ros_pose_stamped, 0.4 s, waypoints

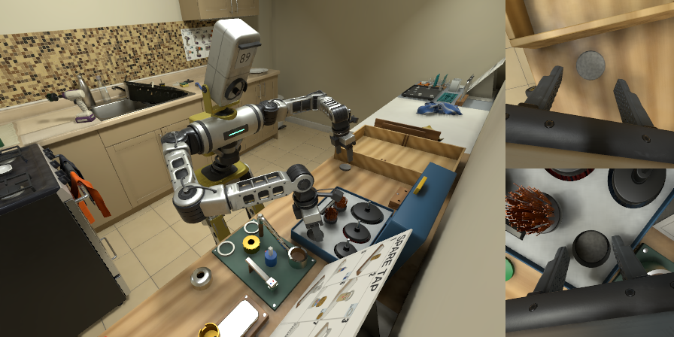R 526 -26 53, 19 22 -96, 77 -64 0, 56. L 355 397 76, 10 27 -96, 94 -35 0, 68. Base. Camera 810 -479 622, -66 52 -55, 65 76 -6
right_pose: {position: {x: 0.5261, y: -0.0260, z: 0.0535}, orientation: {x: -0.896, y: -0.418, z: -0.134, w: 0.063}}
right_gripper: {position: 0.0562}
left_pose: {position: {x: 0.3549, y: 0.3973, z: 0.0755}, orientation: {x: -0.812, y: -0.565, z: -0.120, w: 0.085}}
left_gripper: {position: 0.0677}
base: {forward: 0.0000, left: 0.0000, turn_left: 0.000}

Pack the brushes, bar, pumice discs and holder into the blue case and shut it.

right_pose: {position: {x: 0.5223, y: -0.0303, z: 0.1121}, orientation: {x: -0.896, y: -0.418, z: -0.134, w: 0.063}}
left_pose: {position: {x: 0.3621, y: 0.4085, z: 0.0265}, orientation: {x: -0.809, y: -0.569, z: -0.120, w: 0.085}}
base: {forward: -0.0002, left: 0.0000, turn_left: 0.000}
